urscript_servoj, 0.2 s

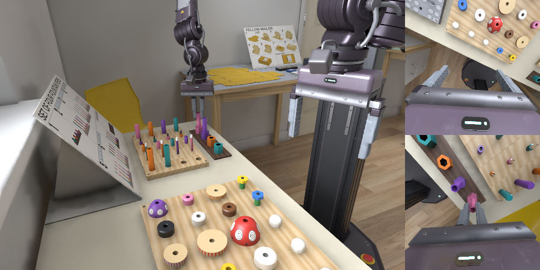R joints 59 75 -123 104 -29 -20 71, 246 -377 798, 0 0 -100, 62 -78 0, 14. L joints -4 -6 -4 106 -26 -104 29, 419 143 928, 0 0 -100, 0 -100 0, 110. Torso joints 875. Camera 856 304 1133, -61 -67 -42, -73 69 -3
servoj([1.0355, 1.3160, -2.1399, 1.8222, -0.5051, -0.3493, 1.2432]) # right
rq_move(223) # right
servoj([-0.0623, -0.1025, -0.0695, 1.8472, -0.4557, -1.8154, 0.5075]) # left
rq_move(0) # left
set_torso([0.875])

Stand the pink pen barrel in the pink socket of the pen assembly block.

servoj([1.0335, 1.3155, -2.1406, 1.8220, -0.5035, -0.3489, 1.2430]) # right
rq_move(186) # right
servoj([-0.0614, -0.1027, -0.0700, 1.8468, -0.4555, -1.8164, 0.5077]) # left
